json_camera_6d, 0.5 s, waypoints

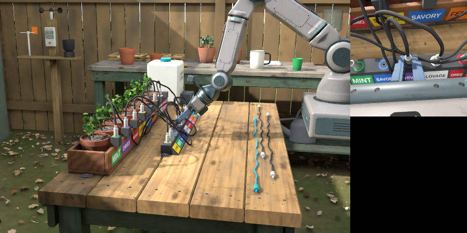R 16 12 1619, -71 64 30, 17 -25 95, 12. Base. Camera 487, 1 -97 -25
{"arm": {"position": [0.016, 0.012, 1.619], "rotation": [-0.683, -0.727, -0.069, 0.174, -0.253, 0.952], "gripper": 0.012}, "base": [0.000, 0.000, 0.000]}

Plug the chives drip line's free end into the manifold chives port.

{"arm": {"position": [0.016, 0.034, 1.625], "rotation": [-0.696, -0.716, -0.063, 0.173, -0.252, 0.952], "gripper": 0.000}, "base": [0.000, 0.000, 0.001]}
